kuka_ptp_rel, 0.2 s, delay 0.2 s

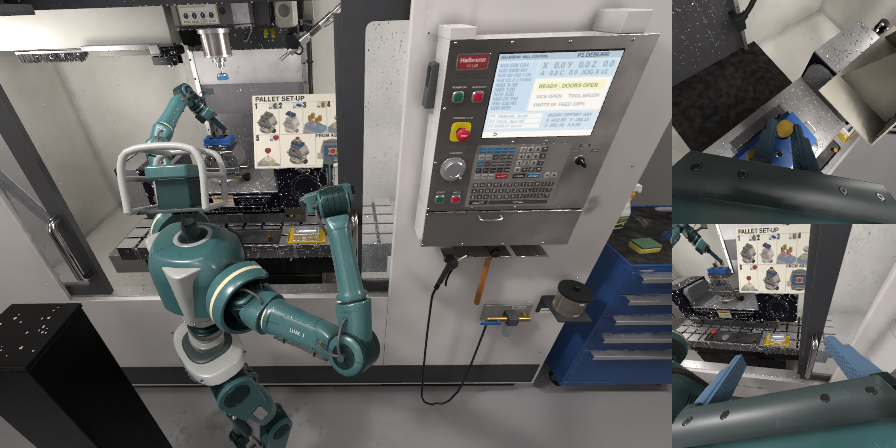R joints 104 77 -43 118 -53 72 -6, 334 -210 1453, 52 76 -40, 85 -50 17, 110. L joints -15 130 12 36 -37 88 -37, 443 626 1431, 59 -6 -81, -9 -100 0, 21. Torso joints 491. Base. Camera -171 -826 1886, 55 63 -55, 74 -67 -3

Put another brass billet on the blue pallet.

L: PTP_REL {A1 2.56, A2 -1.07, A3 -1.19, A4 4.16, A5 -1.12, A6 -1.92, A7 1.38}
L: GRIP(0.0)
